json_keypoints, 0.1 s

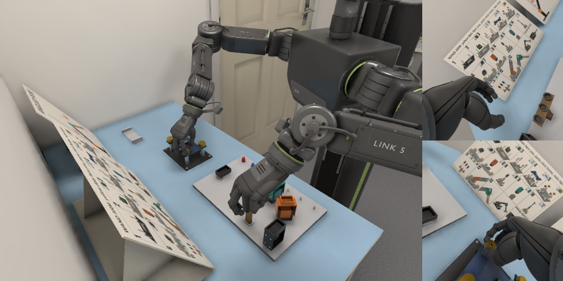R 536 -15 51, 0 0 -100, 84 54 0, 10, tips 17 29 103, 25 48 103, 3 55 105, -8 34 50, -18 33 45. L 472 339 149, 0 0 -100, -100 0 0, 32, tips 13 -17 105, 20 -62 105, 5 -62 105, -9 -34 56, -18 -33 50. Base. Camera 634 656 557, -21 -79 -57, -96 29 -4
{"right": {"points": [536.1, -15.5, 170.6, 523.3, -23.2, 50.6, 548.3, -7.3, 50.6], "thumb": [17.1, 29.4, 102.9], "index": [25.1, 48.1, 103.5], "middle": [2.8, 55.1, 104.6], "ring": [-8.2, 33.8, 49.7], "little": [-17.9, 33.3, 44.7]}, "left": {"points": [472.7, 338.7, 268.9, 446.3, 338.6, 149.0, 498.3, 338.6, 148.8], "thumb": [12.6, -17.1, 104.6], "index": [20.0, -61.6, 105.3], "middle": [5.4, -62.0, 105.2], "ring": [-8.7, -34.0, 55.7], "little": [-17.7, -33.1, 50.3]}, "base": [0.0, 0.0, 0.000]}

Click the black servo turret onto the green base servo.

{"right": {"points": [535.4, -16.7, 172.0, 526.0, -19.9, 52.0, 545.2, -13.1, 52.0], "thumb": [11.0, 50.9, 92.4], "index": [18.5, 41.3, 100.2], "middle": [4.7, 41.0, 98.1], "ring": [-8.2, 34.8, 48.0], "little": [-17.8, 34.1, 43.0]}, "left": {"points": [472.9, 338.9, 269.7, 446.3, 338.8, 149.7, 498.6, 338.9, 149.6], "thumb": [12.7, -17.3, 104.6], "index": [20.1, -61.4, 105.3], "middle": [5.5, -62.1, 105.2], "ring": [-8.7, -34.0, 55.6], "little": [-17.4, -33.1, 50.4]}, "base": [0.0, -0.1, 0.000]}
